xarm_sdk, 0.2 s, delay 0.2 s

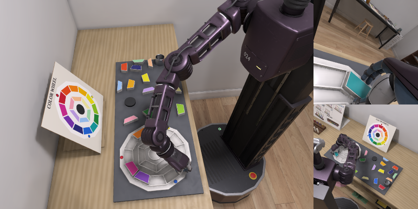R 457 129 37, 0 0 -100, -64 77 1, 35, tips 13 15 105, 20 63 105, 5 63 105, -8 35 47, -19 35 43. Base. Camera 661 407 893, -23 -54 -81, -91 41 -2
arm.set_servo_cartesian([456.6, 129.3, 36.9, 179.7, 0.0, -139.9])
arm.set_gripper_position(372)
arm.move_thumb(13.0, 14.7, 104.5)
arm.move_index(20.0, 62.6, 105.3)
arm.move_middle(5.3, 62.6, 104.9)
arm.move_ring(-8.3, 35.0, 47.4)
arm.move_little(-18.8, 34.5, 42.9)
base.move(0.0, 0.0, 0.0)

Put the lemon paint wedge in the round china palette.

arm.set_servo_cartesian([450.4, 72.1, 60.8, 179.9, 0.0, -156.5])
arm.set_gripper_position(476)
arm.move_thumb(12.6, 10.2, 104.6)
arm.move_index(20.0, 68.1, 105.4)
arm.move_middle(5.3, 68.6, 104.9)
arm.move_ring(-8.3, 34.0, 52.4)
arm.move_little(-17.7, 33.4, 47.8)
base.move(0.1, 0.1, 0.0)
